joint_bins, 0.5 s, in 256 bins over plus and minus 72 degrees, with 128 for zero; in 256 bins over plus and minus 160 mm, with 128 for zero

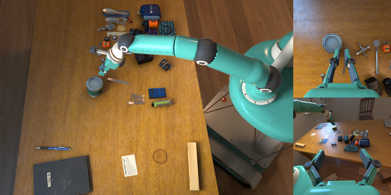R joints 0 5 129 79 45 57, 450 -53 284, 41 86 -31, 87 -47 -14, 96. L joints 29 44 55 155 -46 16, 624 576 113, 37 26 -89, 59 -81 1, 14. Torso joints 444. Camera 49 1058 1239, 27 -40 -88, -76 -65 6

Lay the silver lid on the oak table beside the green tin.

128 128 128 128 128 128 255 134 143 100 132 122 121 36 128
